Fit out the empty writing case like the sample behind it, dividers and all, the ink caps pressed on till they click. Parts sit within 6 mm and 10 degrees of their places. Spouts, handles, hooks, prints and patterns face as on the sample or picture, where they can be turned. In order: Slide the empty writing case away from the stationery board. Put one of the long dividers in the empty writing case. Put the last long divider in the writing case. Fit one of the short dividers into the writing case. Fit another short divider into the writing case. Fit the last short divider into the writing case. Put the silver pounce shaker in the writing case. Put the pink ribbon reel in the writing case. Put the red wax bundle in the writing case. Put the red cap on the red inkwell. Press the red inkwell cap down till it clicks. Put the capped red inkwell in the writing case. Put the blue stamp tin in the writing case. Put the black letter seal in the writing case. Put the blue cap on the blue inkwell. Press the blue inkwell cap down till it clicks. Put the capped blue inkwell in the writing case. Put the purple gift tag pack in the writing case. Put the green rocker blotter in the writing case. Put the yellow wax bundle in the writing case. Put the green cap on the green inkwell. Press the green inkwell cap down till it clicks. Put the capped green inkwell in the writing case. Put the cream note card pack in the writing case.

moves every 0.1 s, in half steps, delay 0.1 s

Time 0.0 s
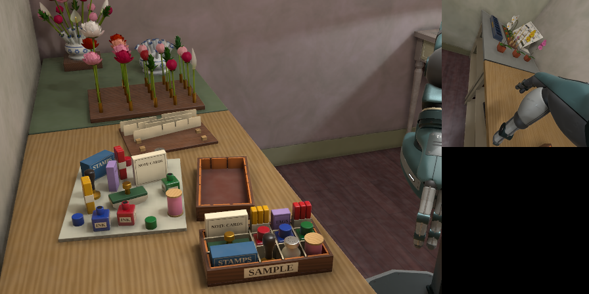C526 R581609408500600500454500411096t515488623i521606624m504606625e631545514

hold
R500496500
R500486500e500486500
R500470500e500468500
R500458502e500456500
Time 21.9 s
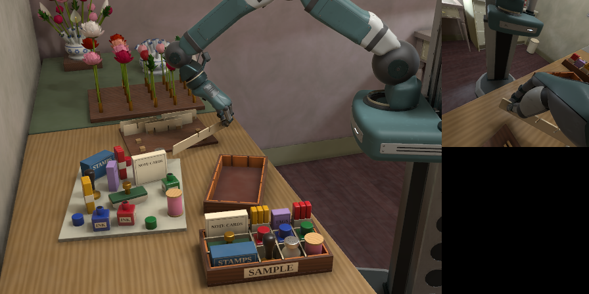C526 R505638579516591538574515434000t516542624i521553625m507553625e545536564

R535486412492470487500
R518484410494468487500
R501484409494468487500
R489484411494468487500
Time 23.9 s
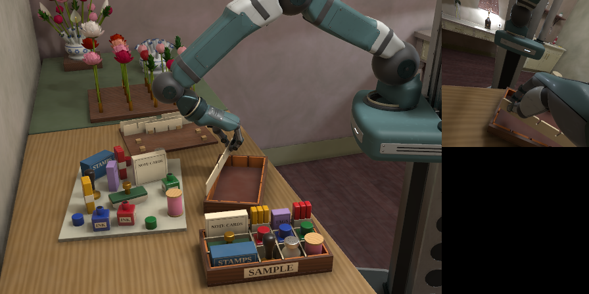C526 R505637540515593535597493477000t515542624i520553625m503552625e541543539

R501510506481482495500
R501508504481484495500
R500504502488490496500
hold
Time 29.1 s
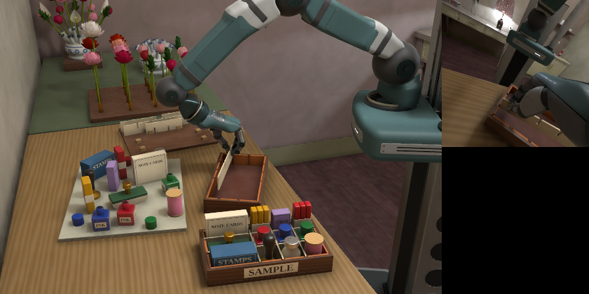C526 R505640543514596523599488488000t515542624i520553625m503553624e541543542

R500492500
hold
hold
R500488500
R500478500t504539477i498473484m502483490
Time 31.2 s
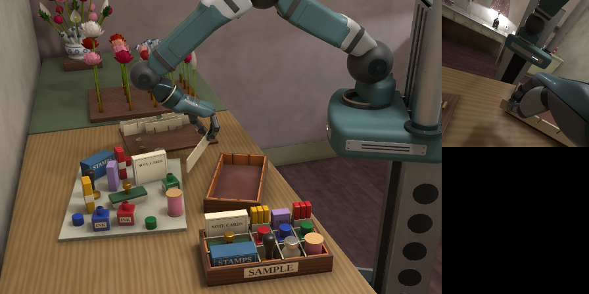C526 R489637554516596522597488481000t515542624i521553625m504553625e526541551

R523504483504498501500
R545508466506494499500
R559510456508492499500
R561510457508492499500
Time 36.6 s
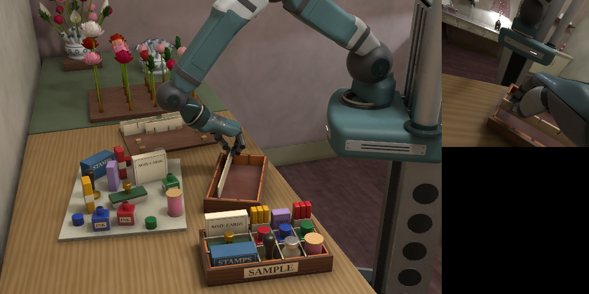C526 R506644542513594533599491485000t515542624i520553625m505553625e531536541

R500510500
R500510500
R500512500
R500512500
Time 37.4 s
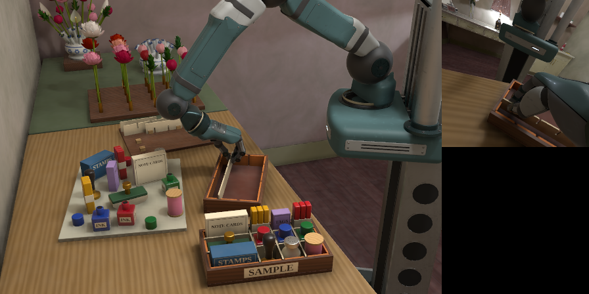C526 R506648542513594533599491485000t515542624i520553625m505553625e529539540

R500510500
hold
R500500500
hold
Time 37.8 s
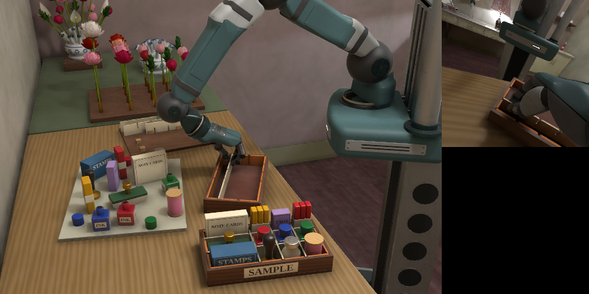C526 R506650542513594533599491485000t515542624i520553625m505553625e529539540

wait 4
Rt504536480i499474485m500483489
R502500502t502519492i499487494m500491495
Rt500499500i500501500m500501500
Rt500498500i500502500m500502500
Rt500496500i501504500m500504500
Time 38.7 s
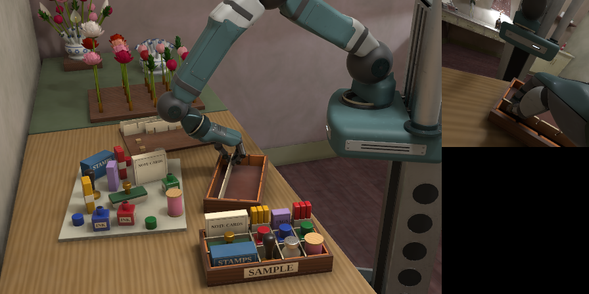C526 R506650542513594533599491485000t515539624i520555625m505554625e529539540

Rt500492500i501507500m500507500
Rt500492499i501508500m500507500
Rt500495500i501503501m499504501
Ri500501500m499502500
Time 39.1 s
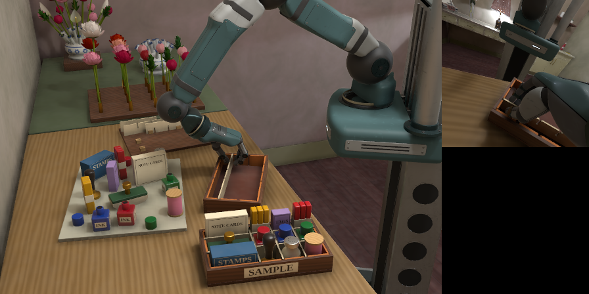C526 R506650542513594533599491485013t515534623i521562625m505561625e529539540

R498482500500500502500t500493501i500503500m499504500
R498456502499502504500t500492501m500504500
R484446514500508510500t500495500
R458456534501518518500t500499500
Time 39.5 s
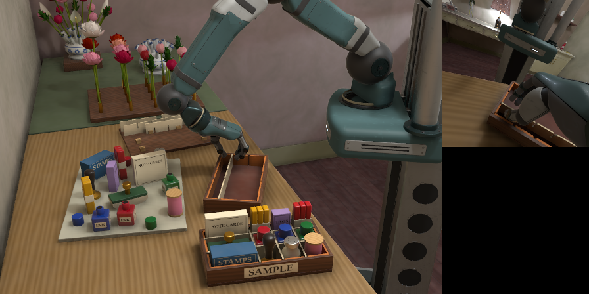C526 R504642543510594532598495483023t515527624i521565625m504565625e533534542

R438474547503524523500t500501500
R431490552502526525500
R429498554504526525500
R429500554504526527500
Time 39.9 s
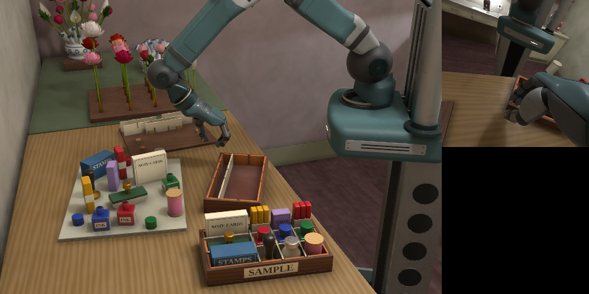C526 R490639555500594533593513465023t515528624i521565625m504565625e532533551

R427502556504526527500
R425500555504526527500
R423500555506524527500
R423502555506524529500
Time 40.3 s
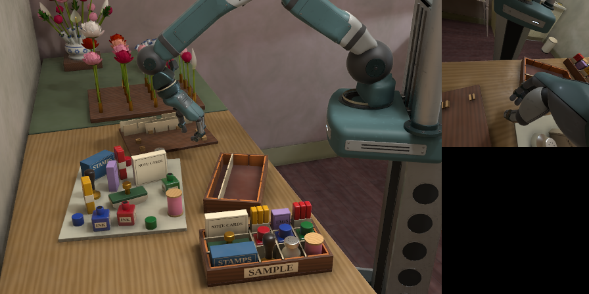C526 R473639568489592538580531448022t515528625i521565625m504565625e529536558

R421502557506524529500
R420500559506524529500
R418500559506524529500
R416502560506522529500
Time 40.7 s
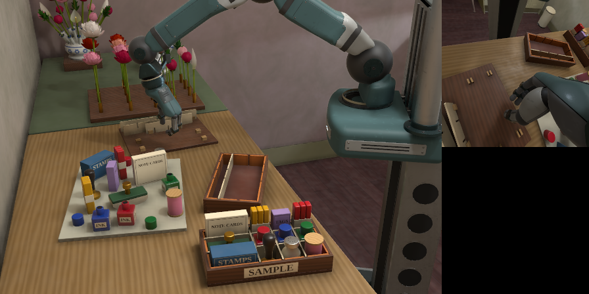C526 R456639581478587545561548437022t515528625i521565625m504565625e526541565

R416502560506522529500
R416502562505522531500
R421502557506520529500
R429502552504516525500
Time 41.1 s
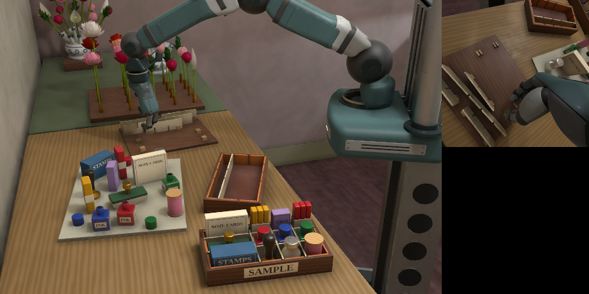C526 R438639595468579553538561431022t515528625i521565625m504565625e522549571

R446508538503512521500
R466516523502508514500
R484516510501504508500
R493508503
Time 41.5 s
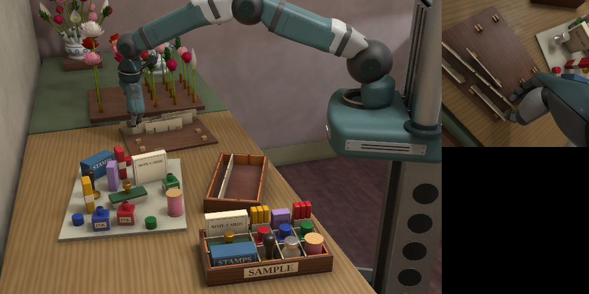C526 R429641601464575556527566430022t515528625i521565625m504565625e519555573

hold
hold
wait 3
R500500498
hold
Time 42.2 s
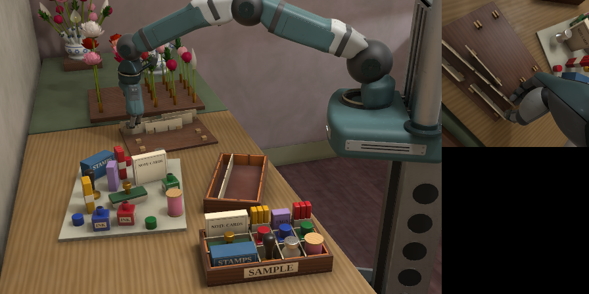C526 R429642601464574556527566430022t515528625i521565625m504565625e519555573

hold
R500502500500502498500t500502500m500499500
R496520499498510490500t500505499i500498500
R494538501495516481500t501517495i500490497m500494498
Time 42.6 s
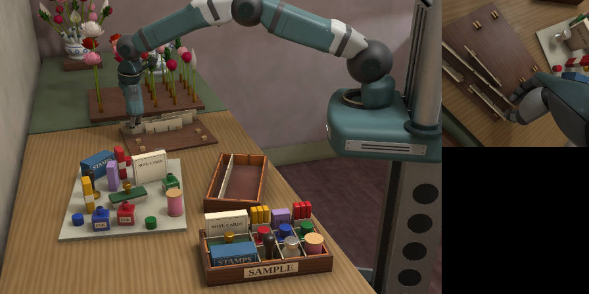C526 R429643601468576557527565428020t515530624i521565625m504565625e518559573

R496542501496512485500t500505499i500497500m500498500
R500532500t501514495i500491497m500494498
R502514500t500497501i500502501m500501500
R500504500500500500500t500504499i500497499m500498499
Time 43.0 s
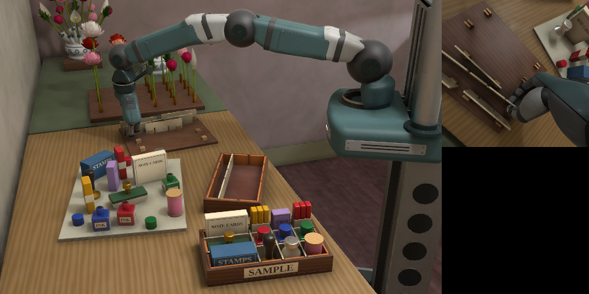C526 R429650601476579557527562426002t516542621i521557623m504560624e515570574

Rt500504499i499496499m500498500
Rt501510497i499493498m500496499
Rt503520490i499486494m500492497
Rt499494504i501502503m500498502
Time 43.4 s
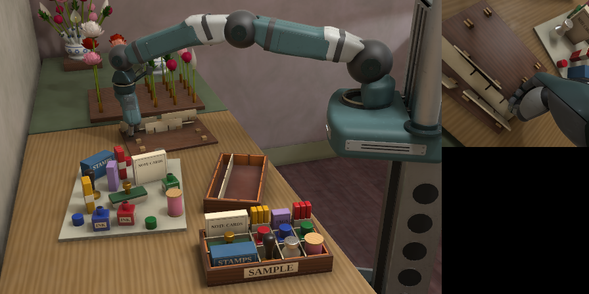C526 R429650601476579557527561426000t516546620i520555623m504556623e515570574

hold
Rt500494504i501500501m500500502
Rt500501501i500495500m500496500
Rt500504500i500494500m500495500
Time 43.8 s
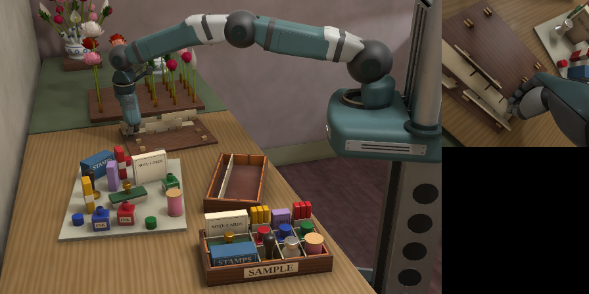C526 R429650601476579557527561426000t515540624i521555625m504555625e515570574

Rm500496500
Rt501513495i499491496m500496498
R500494500t503527487i498482491m501492495
R500486500t504528487i498482491m501492496
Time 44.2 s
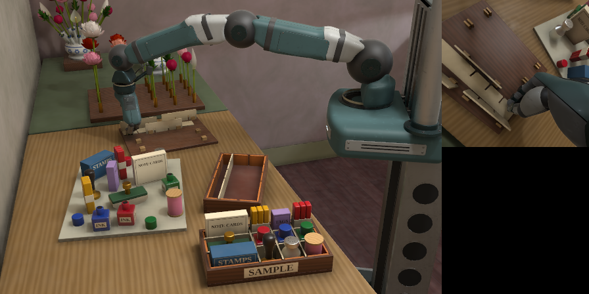C526 R429650601476579557527561426000t514545623i521551625m504550624e515570574

R500484500500510502500t503518493i499488495m500495498
R498488500499522504500t502508496i500494497m499498499
R496492499499532506500t501499499i500499499m499501500
R496494499499536508500i499499500
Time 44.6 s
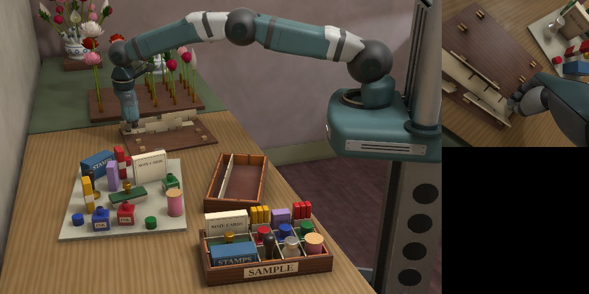C526 R429647601483578560514562423000t514545623i522552625m504551624e515569574

R496496501499536508500
R496496501499532508500t500501500
R494498501499528508500i500498499
R494498501499526508500m500499500
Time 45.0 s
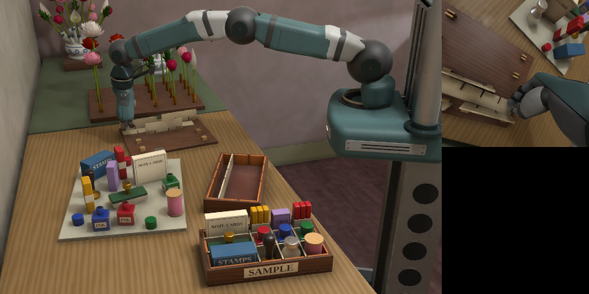C526 R428646601493578562492561422000t514543623i522552626m504551625e515567574

R496498501497528506500
R496498501497528506500m501499500
R494498501497528506500
R494498501497526508500
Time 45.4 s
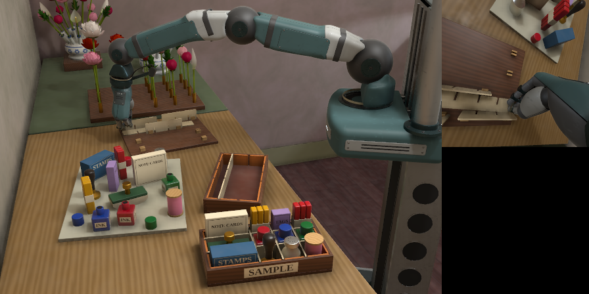C526 R427646602502579561473559424000t514543623i522552625m504551625e515568574

R495500503497526508500
R495498503497528508500
R495498503497528506500
R493498503497526506500
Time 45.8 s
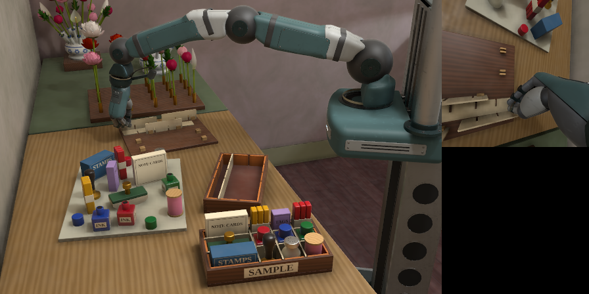C526 R427646602511581558455556430000t514543623i522552625m504551625e515567575

R493500503495526507500
R495500503495528507500
R495500503495528507500t501502500
R495502503495526507500
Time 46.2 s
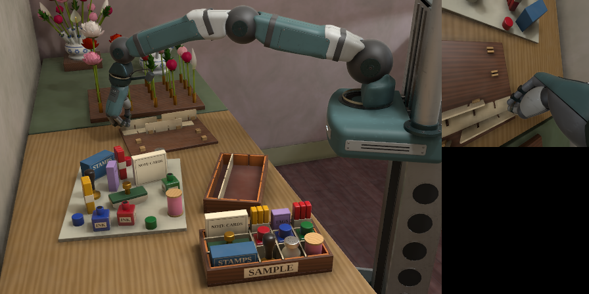C526 R426646603518584552438551440000t514543623i522552625m504551625e516567576

R498502502495526507500
R496500501495526507500t500503499
R495500503495526507500
R497504504495526507500
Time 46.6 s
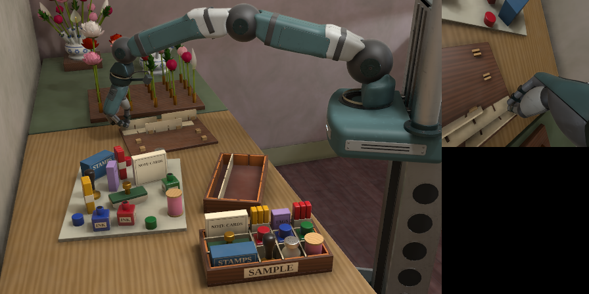C526 R425646603523586545425545451000t514544624i522553626m504551625e516566576

R500504502493528507500
R498502502493528507500
R498506502493526507500
R500512502495524507500
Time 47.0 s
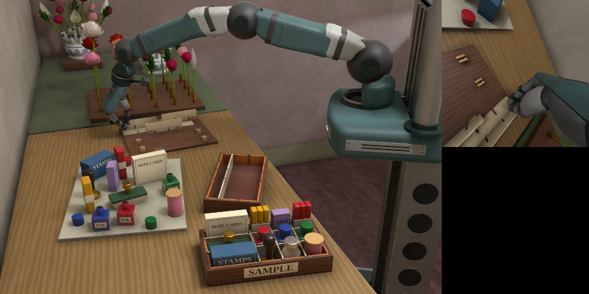C526 R425647603526590535414539466000t514544624i522553626m504551625e517565577

R500516502495518505500
R500516502
R500518500
R500516500
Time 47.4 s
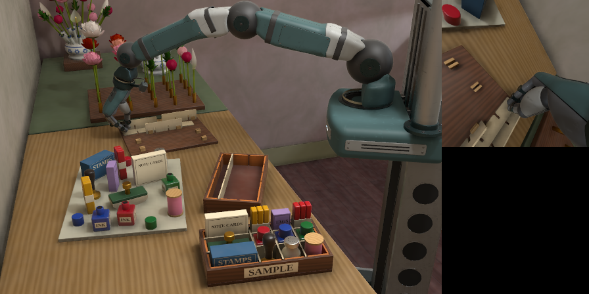C526 R425651603527591531411536472000t514544624i522553626m504551625e517565577

R500510500
hold
R502504500t501502499
hold
hold
